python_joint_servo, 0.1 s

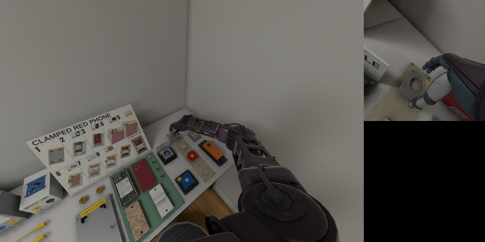R joints 50 44 -68 73 48 -41 27, 591 -240 42, 0 0 -100, 99 15 0, 68, tips 12 -1 104, 20 79 105, 6 79 105, -8 34 55, -18 33 50. Torso joints 753. Base. Head -28 44. Camera 123 -42 657, 63 -34 -70, -47 -88 0
arm.servo_j([0.875, 0.765, -1.183, 1.279, 0.846, -0.718, 0.478])
arm.gripper.move(0.068)
arm.move_thumb(0.012, -0.001, 0.104)
arm.move_index(0.020, 0.079, 0.105)
arm.move_middle(0.006, 0.079, 0.105)
arm.move_ring(-0.008, 0.034, 0.055)
arm.move_little(-0.018, 0.033, 0.050)
torso.move(0.753)
base.move(0.000, 0.000, 0.000)
head.move(-0.492, 0.773)

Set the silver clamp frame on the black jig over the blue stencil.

arm.servo_j([0.858, 0.749, -1.185, 1.246, 0.839, -0.689, 0.470])
arm.move_middle(0.005, 0.079, 0.105)
arm.move_little(-0.018, 0.033, 0.049)
